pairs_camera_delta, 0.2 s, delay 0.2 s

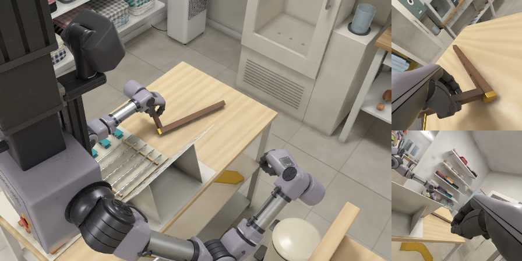R 224 118 1401, -24 25 94, -30 -94 17, 0, tips 15 44 124, 21 55 126, 5 51 125, -11 40 63, -27 38 56. L -179 -71 1925, -13 61 78, -80 40 -45, 12, tips 7 -31 123, 21 -58 125, 5 -58 125, -12 -43 56, -28 -40 51. Base. Camera 2231, 5 -68 -73

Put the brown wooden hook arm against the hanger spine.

R: position x=+0 y=+0 z=+0 thumb thumb_x=+0 thumb_y=+3 thumb_z=-1 index index_x=+0 index_y=-2 index_z=-1 middle middle_x=+0 middle_y=-2 middle_z=-1 ring ring_x=+0 ring_y=+0 ring_z=+0 little little_x=+0 little_y=+0 little_z=+0 | L: position x=+1 y=+19 z=+6 rotation rx=-11.5 ry=+2.7 rz=-11.4 grip=-12 thumb thumb_x=+7 thumb_y=-33 thumb_z=-14 index index_x=-1 index_y=+15 index_z=-6 middle middle_x=+0 middle_y=+16 middle_z=-8 ring ring_x=+0 ring_y=+0 ring_z=+0 little little_x=+0 little_y=+0 little_z=+0
